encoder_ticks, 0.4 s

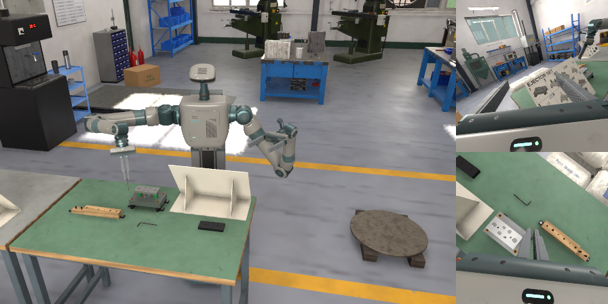R joints 77 79 -66 130 81 -79 32, 521 -385 1042, 40 13 -91, 33 -94 1, 8. L joints 6 34 46 142 -80 77 -18, 441 317 1184, 71 -70 -7, -71 -70 -13, 128. Torso joints 715. Base. Camera 2177 189 2002, -90 -2 -44, -2 100 -1
2923,2947,1293,3527,2975,1151,2407,8,2113,2431,2574,3667,1134,2928,1841,128,715,0,0,2048

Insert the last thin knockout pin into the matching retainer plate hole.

2937,2925,1289,3575,3096,1186,2159,0,2112,2430,2574,3667,1134,2928,1840,128,716,0,0,2048
